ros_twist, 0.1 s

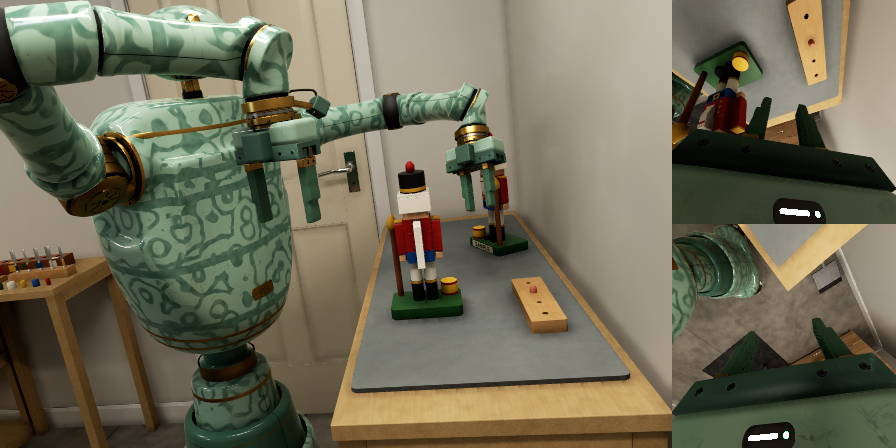R 391 -160 1122, 0 -1 -100, 100 -2 0, 76. L 497 297 1019, 16 -37 -91, 96 -15 23, 35. Base. Camera 838 -671 1255, -57 79 -23, 82 55 -15

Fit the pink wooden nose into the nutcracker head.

right_twist: {linear: {x: 0.000, y: 0.000, z: 0.000}, angular: {x: 0.00, y: 0.00, z: 0.00}}
right_gripper: {position: 0.076}
left_twist: {linear: {x: 0.110, y: 0.067, z: -0.203}, angular: {x: -0.78, y: 0.23, z: 0.92}}
left_gripper: {position: 0.035}
cmd_vel: {linear: {x: 0.000, y: 0.000}, angular: {z: 0.00}}
